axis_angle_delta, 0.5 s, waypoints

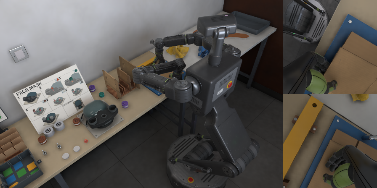R 568 -63 45, 11 61 -79, -14 -77 -62, 14, tips 15 31 125, 21 62 126, 4 58 124, -12 63 122, -28 65 109. L 386 -58 44, 77 -32 -56, 52 -22 83, 20, tips 15 -29 124, 21 -65 125, 4 -64 125, -13 -65 122, -27 -67 109. Base. Camera -506 902 1128, 58 -44 -69, -65 -76 -7

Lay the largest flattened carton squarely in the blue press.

right position: -0.2 0.1 -0.6; rotation: -0.12 0.99 0.09 0.1; gripper: 1.7; thumb: 0.0 0.0 0.0; index: 0.0 0.0 0.0; middle: -0.1 0.7 0.2; ring: 0.0 0.0 0.0; little: 0.0 0.0 0.0
left position: -3.2 0.0 0.3; rotation: -0.35 0.86 -0.37 0.1; gripper: 2.4; thumb: 0.0 0.2 0.0; index: 0.1 -0.1 0.0; middle: 0.0 -0.4 0.0; ring: 0.0 -0.2 0.0; little: 0.0 -0.2 0.0
base: 0.0 0.0 0.0
